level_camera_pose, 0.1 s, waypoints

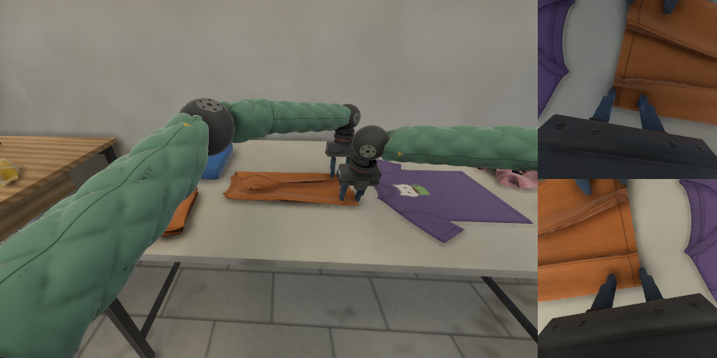R 260 420 561, 1 98 21, 100 0 -4, 40. L 264 420 702, 0 98 -18, -100 0 4, 40. Base. Camera 442, 0 53 85, 100 0 0
R565605390501598521600500496040 L566605426500598482400500504040 B500500500

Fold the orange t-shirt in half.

R565606390501598521600500496040 L566606426500598482400500504040
